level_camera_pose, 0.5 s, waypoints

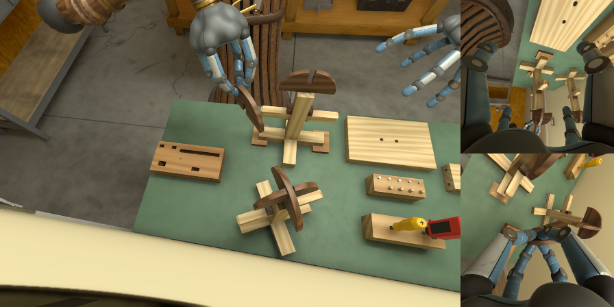R -21 445 384, 27 86 -44, -33 -34 -88, 13, tips 0 -16 179, 16 -2 177, -2 17 178, -17 3 178. L 463 534 464, -57 82 -10, 70 41 -59, 195, tips 0 110 179, 110 0 178, 0 -110 178, -109 0 179. Base. Camera 802, -8 91 41, 100 8 0
R495611346527586456467466412013t500500500i500500500m500500500r500500500 L616633366443582490570541441195t500500500i500500500m500500500r500500500 B500500500

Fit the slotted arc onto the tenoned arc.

R534592361500586448424466444000t498511494i491509495m510486492r513489493
